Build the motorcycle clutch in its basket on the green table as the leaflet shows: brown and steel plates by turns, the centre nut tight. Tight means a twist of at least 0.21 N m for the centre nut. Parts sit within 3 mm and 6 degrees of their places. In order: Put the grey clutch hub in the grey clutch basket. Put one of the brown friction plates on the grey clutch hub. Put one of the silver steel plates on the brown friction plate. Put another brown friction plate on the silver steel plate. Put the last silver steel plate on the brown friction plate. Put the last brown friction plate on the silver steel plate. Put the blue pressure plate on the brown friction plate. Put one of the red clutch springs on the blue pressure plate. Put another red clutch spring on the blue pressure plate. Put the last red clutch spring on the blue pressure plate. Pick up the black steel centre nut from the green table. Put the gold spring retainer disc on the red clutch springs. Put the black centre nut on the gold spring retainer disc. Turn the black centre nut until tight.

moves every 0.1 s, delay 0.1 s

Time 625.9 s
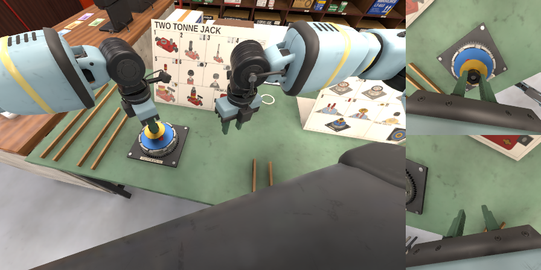C556 R518599318500600499592500539038e594537310 L456598317501600500543499410026e397534268

L502500499500553500500
L502500499500553500500e500502500
L502500498500553500500
L502500498500553500500
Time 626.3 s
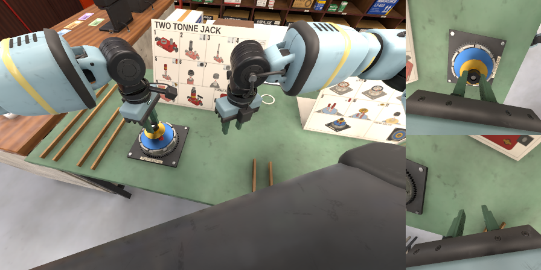C556 R518599318500600499592500539038e595537310 L456598318501600500465500406026e398535268

L502500498500553500500e500502500
L502500498500550500500
L501500498500544500500
L501500498500540500500e500499500
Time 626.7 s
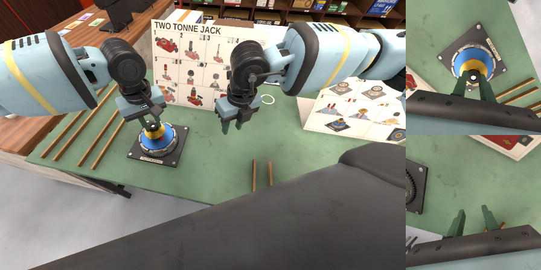C556 R518599318500600499592500539038e594537310 L456598318501600500409501458026e398536268

L501500498500538500500
L501500498500538500500
L501500498500539500500
L501500498500531500500
